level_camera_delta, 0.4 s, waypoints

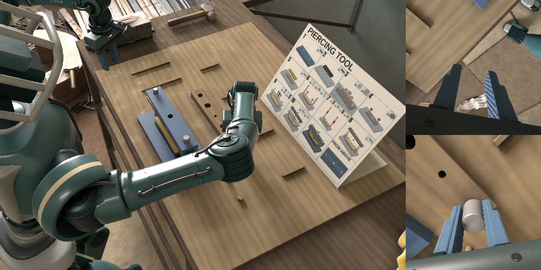R 106 999 818, 0 100 0, 100 0 -5, 24. L -285 836 999, 0 100 0, -54 0 -84, 31. Base. Camera 1065, 0 76 65, 100 1 0

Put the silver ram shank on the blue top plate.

R446423511500480500476 L500500500 B500500500
